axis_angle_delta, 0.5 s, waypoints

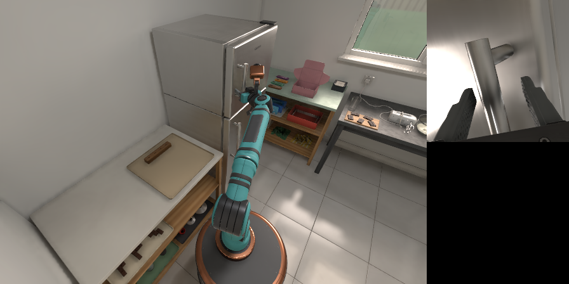R 444 -320 1279, 96 -26 -11, 26 97 0, 56. Base. Camera -299 444 1835, 59 -45 -67, -61 -80 0

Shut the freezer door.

position: -9.5 2.2 1.0; rotation: -0.06 -0.07 1.00 0.5
base: 0.0 0.0 0.0
